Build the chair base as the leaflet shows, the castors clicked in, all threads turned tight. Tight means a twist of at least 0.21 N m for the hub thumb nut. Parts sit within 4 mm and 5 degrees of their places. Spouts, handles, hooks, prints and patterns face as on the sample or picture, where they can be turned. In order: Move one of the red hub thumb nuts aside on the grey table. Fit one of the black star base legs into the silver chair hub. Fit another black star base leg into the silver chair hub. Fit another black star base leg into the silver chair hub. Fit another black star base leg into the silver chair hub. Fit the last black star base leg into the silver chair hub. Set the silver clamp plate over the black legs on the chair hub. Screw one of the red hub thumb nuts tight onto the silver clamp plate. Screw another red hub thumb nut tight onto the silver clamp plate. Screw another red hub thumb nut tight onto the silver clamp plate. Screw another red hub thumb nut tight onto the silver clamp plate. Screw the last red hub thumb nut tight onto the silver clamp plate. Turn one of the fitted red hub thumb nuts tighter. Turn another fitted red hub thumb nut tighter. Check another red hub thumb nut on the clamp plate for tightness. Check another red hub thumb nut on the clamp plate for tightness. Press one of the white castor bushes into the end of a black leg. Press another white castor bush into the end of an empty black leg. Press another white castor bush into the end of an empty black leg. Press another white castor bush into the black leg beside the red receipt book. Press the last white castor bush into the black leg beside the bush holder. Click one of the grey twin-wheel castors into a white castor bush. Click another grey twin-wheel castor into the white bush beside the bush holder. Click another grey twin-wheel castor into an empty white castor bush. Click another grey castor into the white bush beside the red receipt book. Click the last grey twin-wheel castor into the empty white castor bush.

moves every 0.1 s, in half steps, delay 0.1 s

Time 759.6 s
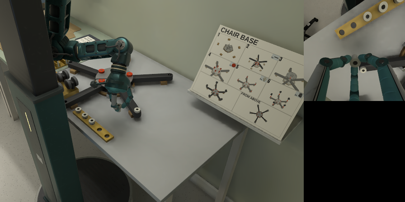C538 R477683475500600500519500598019t500483651i517510652m485509651e414631497

R565500541502462500500i477486485m520490488
R565500545502464500500i477486485m520490488
R567500551500464500500i477486485m520490488
R568500558500462498500i477486485m520490488
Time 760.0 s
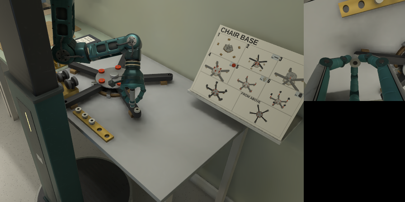C538 R490683483500600500492500600019t500483651i517510652m485509651e423632494

R570500564502462498500i477486485m520490488
R571500570502462500500i477486485m520490488
R569500577500464500500i477486485m520490488
R566498584500464500500i477486485m520490488
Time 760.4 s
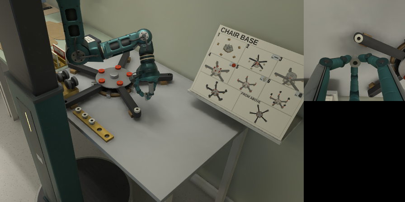C538 R505683498500600500464500593019t500483651i517510652m485509651e435633495

R563498588502466500500i477485485m520491488
R557500592502468500500i477485485m520491488
R552500593502470500500i477485485m520491488
R549498598502470498500i477485485m520491489
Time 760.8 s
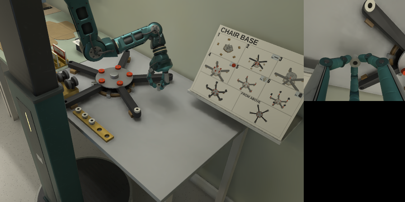C538 R518683517499600499442500582019t500483651i517510652m485509651e448632501

R543498599502470498500t501516492i477485485m520491489
R537500602502472500500t501516492i477485485m520491489
R531500604502472500500t501516492i477485485m521491489
R526498605500474500500t501516492i477485485m521491489
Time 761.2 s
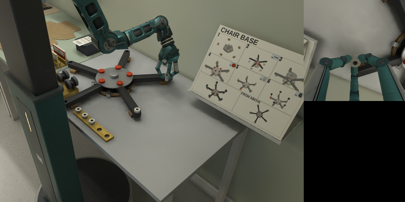C538 R527683538500600500426500567019t500483651i517510652m485509651e459629511

R521498604500474500500t501516492i477485485m521491488
R515500601502476500500t501516492i477485485m521491488
R508502590502478500500t501516492i477485485m521491488
R504510565502484500500t501516492i477485485m521491488
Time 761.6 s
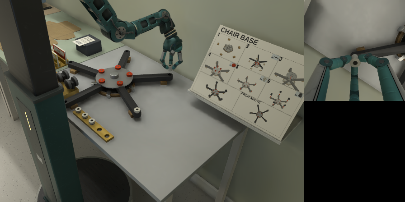C538 R531683560500600499415500552019t500483651i517510652m485509651e467622524

R502518536502492500500t501516492i477485485m521491488
R501516512t501516492i477485485m521491488
Rt501516492i477485484m521491488
Rt501516492i477485484m521492488
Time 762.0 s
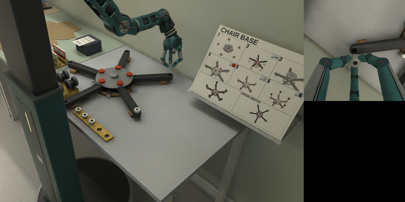C538 R532686567500600500412500547019t500483651i517510652m485509651e470618530

Rt501516492i477485484m521492488
Rt501516492i477485485m521492488
Rt501516492i477485485m521492488
R500500500t501516492i477485485m521492488
Rt501516492i477485485m521492488
Rt501516492i477485485m521492488
R501508496502500502500t501516492i477485485m521492488
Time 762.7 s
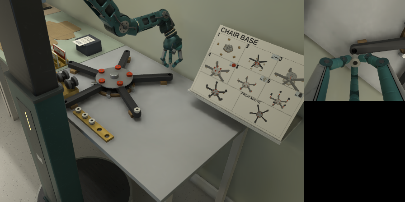C538 R532686567500600500412500548019t500483651i517510651m485509651e470618529

R505520493505500505500t501516492i477485485m521492488
R503534493t501516492i477485485m521492488
R502540498502500502500t501516492i477485485m521492488
R500536500t501516492i477485485m521492488
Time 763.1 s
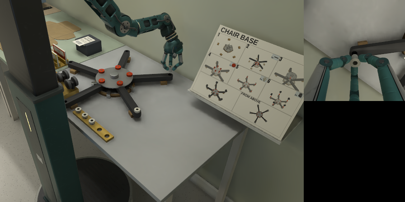C538 R532691566497600502412496548019t500483651i517510651m485509651e471618529

R500522500t501515492i477485485m521492488
R500514500500500500500t501515492i477485485m521492488
R498510498t501516492i477485485m521492489
R498508498t501515492i477485485m520492489
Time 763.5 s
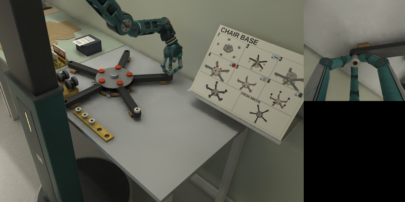C538 R532695566497600503412496547019t500483651i517510651m485509651e472617530

Rt501515492i477485485m520492489
Rt501515492i477485485m520493489
Rt501515492i477485485m520493489
Rt501511494i482488489m516494492
R498504498t500504498i494496497m506498498
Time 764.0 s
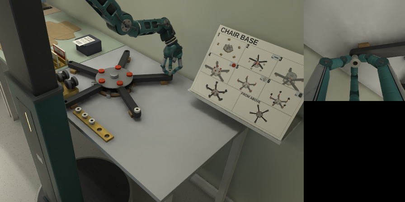C538 R532695566498600503412496547019t500483651i517510651m485509651e472617530

R496502501t500499500i501500500m499500500
Rt500499500
Rt500499500i501501500m499501500
Rt500498500i501501500m498501500
R498498498t500498500i502501500m498501500
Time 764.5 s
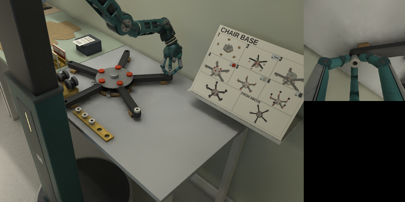C538 R532696566497600503412496548024t500481651i519511652m483510651e472617530

R498490500497500497500t500498500
R500480500495500495500
R500478502495500495500
R500482500t500499500m499501500
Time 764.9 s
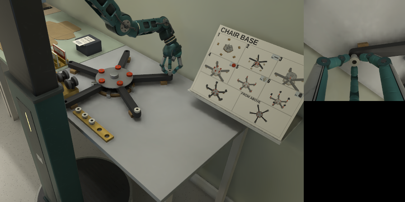C538 R532694566499600501412499548028t500478651i520512652m481511652e471618530

R500488500500500500500t500498500m498501500
Rt500498501i501501501m497502501
Rt500498501
hold
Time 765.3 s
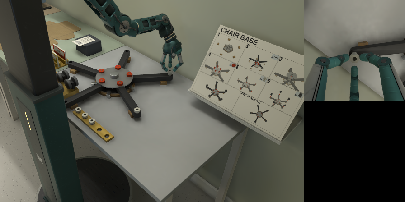C538 R532691566500600500412500547031t500476652i521512652m480512652e470618529

hold
Rt500505500i495497500m504498500
hold
Rt500505500i495497500m504498500
Rt500505500i495497500m504498500
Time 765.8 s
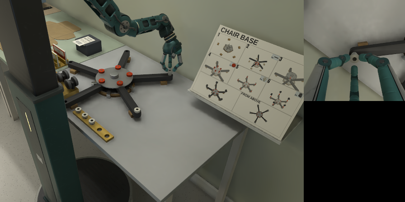C538 R532691566500600500412500548025t500480652i518510653m481511652e470618529

Rt500505500i495497500m504498500
Rt500505500i495497499m504497500
Rt500505500i494497499m504497500
Rt500505500m504497500
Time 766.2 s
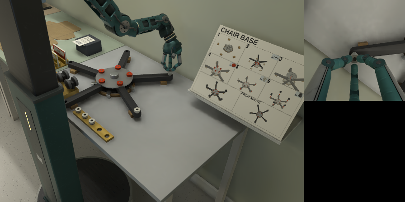C538 R532691566500600500412500548013t500486652i512507653m486508653e470618529

Rm505497500
Rt500502499i497498499m504498499
Rt500509496i489493494m511493494
Rt500502499i498499499m503498498
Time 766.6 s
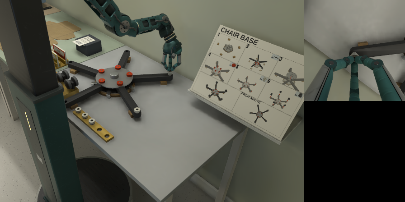C538 R532691566500600500412500548003t500490652i508505652m491505652e470618529

Rt500507497i492495495m509495495
Rt500498501i502501501m499501501
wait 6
R500504500
R498510500
R498516500
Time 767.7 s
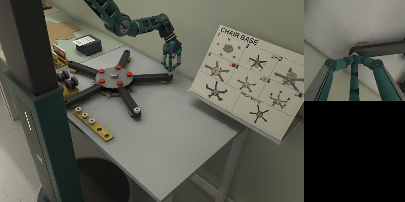C538 R532691566500600500412500548002t500490652i508505652m492505652e470618530

R496524499498500502500
R493532497t500499501i501501501
R493538495m499501501
R493542495499500504500t500501500i498499499m503499499
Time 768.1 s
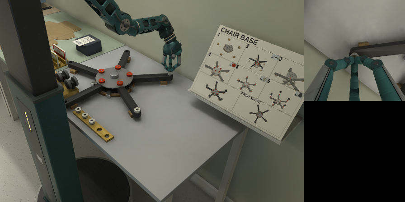C538 R532693566500600500412500548000t500492651i507504651m492504651e471617531

R492548494497500505500t500505497i492495495m508495495
R492548494t500510494i486492491m514492491
R490542494497500505500t500511494i484491489m516491489
Ri485491490
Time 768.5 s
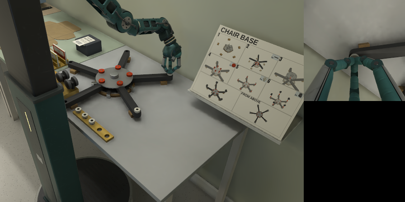C538 R532696566500600500412500548000t500493650i506504650m494504650e473615532

Rt500511495i484491490m516491490
Rt500512494i483490489m517490489
Ri482490488m518490488
Rt500513493i481489487m519489487
Rt500514492i480489486m520489486
Rt500515492i479488485m521488485
R490528494499500504500t500512494i483490488m518490488
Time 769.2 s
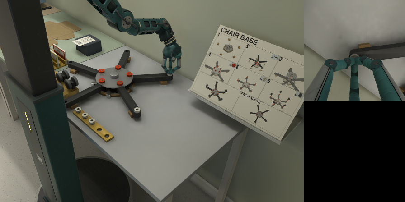C538 R532696566500600499412500548000t500494649i506503650m494503649e473615533

R493518495500500502500t500499499i496497496m504497496
R495508497t500485503i511506502m489506502
R498496498500500500500t500480503i517510503m483510503
R500482498t500481504
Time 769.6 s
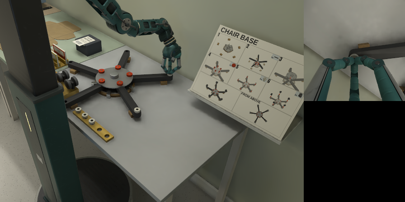C538 R532696566500600500412500548006t500488649i509505650m490506649e472616531

R501472494i513507502
R504468472500506500500t500497501i504503501
R509476439500516500500
R508488410500522500500t500501500
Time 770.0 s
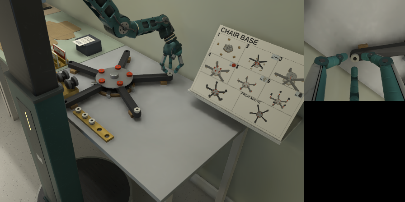C538 R532691562501600500414500550038t500473653i524514653m477513652e470619528

R507496396500526502500
R502500391500528502500
R496502390498528500500
R488502390498530498500
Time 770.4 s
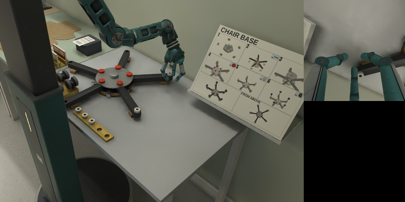C538 R533690540500600501425499566037t500473653i523514653m477513652e466625517

R482500391498530498500
R474500395500530500500
R469500396500532500500
R463502398498532500500
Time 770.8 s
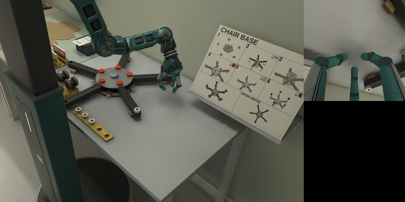C538 R529690517500600501442500581037t500473653i523514653m477513652e459629506

R457502399498532500500
R448500403498534500500
R441500409498534500500
R434502414500536500500
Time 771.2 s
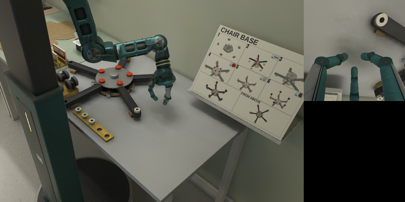C538 R519690496501600500463500593037t500473653i523514653m477513652e449632499

R428502418500536500500
R422500425498538502500
R417500432498538502500
R415500443498538500500
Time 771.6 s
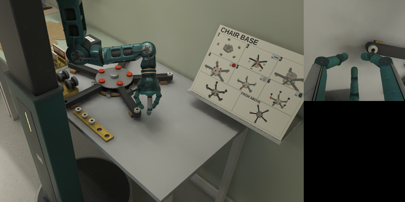C538 R503690479500600501490499600037t500473653i523514653m477513652e437633495

R411502452498538500500
R409502461498538500500
R409500471500538500500
R412500481500538502500
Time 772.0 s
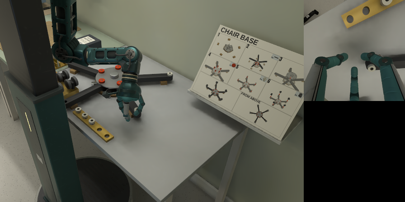C538 R484690469501600500518500598037t500473653i523514653m477513652e423633497

R411500489498538502500
R413500497498538500500
R415502507500538500500
R422502516500538502500
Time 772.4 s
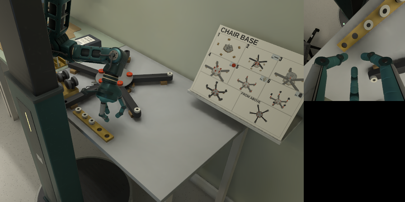C538 R465690468501600500545499589037t500473653i523514653m477513652e411630503

R425500523500538502500
R430506528500536502500
R440518532500534502500
R457528528500526500500
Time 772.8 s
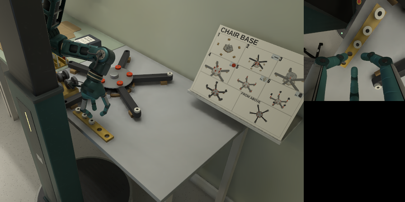C538 R449691473500600500568500573037t500473653i523514653m477513652e401625508

R477536515500514500500
R493532506
hold
hold
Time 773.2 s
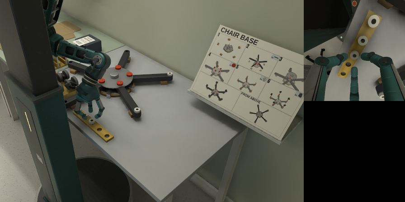C538 R445697476500600500575500567037t500473653i523514653m477513652e397623508

hold
R500500500
R500504500
R502512500
R502522502
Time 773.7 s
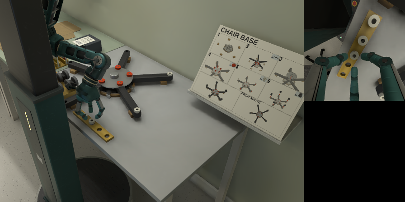C538 R445698476500600500574500567037t500473653i523514653m477513652e397623508

R502534502
R500536500
R500528500
R500516500
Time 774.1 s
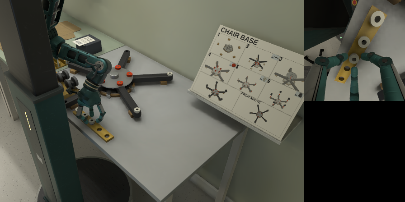C538 R445704476500600500574500567037t500473653i523514653m477513652e399624507

R500506500
hold
hold
R500500500t500506500i494497500m505497500
Rt500512500i489494500m510494500
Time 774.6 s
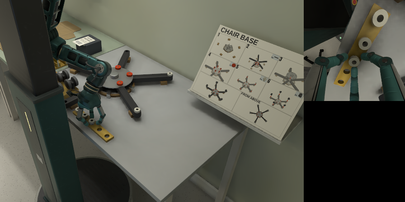C538 R445706476500600500574500567037t500474653i523513653m477513652e400625507

Rt500505499i496498499m503498499
Rt500507497i491495496m508495496
Rt500513493i483490490m516491491
Rt500519490i476486485m524486486
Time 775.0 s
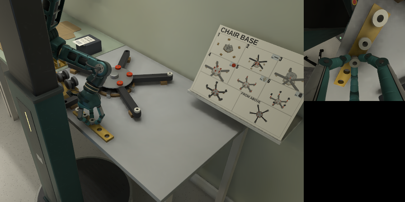C538 R445706476500600500574500567022t500482652i517510652m483510652e400625507

hold
Rm524486486
Rt500516492
Rm524486485
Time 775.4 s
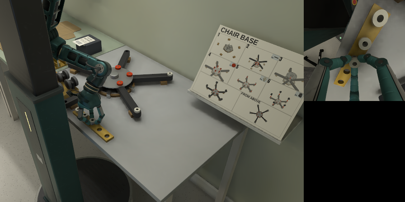C538 R445706476500600500574500567019t500483651i515509652m483510652e400625507

hold
R500494500
R500482500
R500470500
R500460500
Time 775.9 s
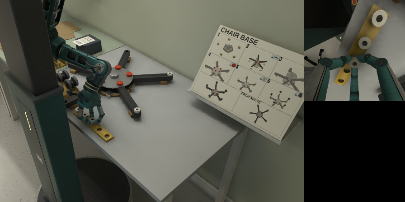C538 R445704476500600500574499567019t500483651i515509652m483510652e399625507

R500448500
R500432500
R506424488
R514422470i478489487
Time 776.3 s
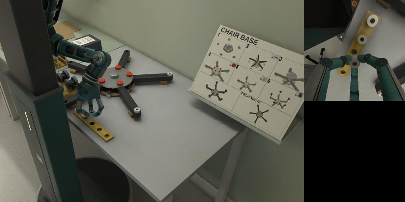C538 R445693476501600500574499567019t500483651i515509652m483510652e397623508

R526438453
R534466441
R529492444i478489487
R515512466i478489486m524485484
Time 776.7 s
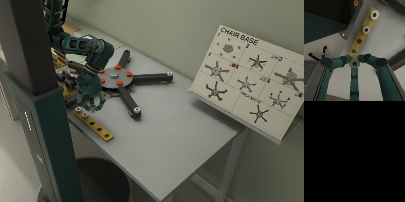C538 R450681467501600501574499567019t500483651i515509652m483510652e407627513

R505518487i478489486
Ri478489486
Ri478489487
Ri478489487
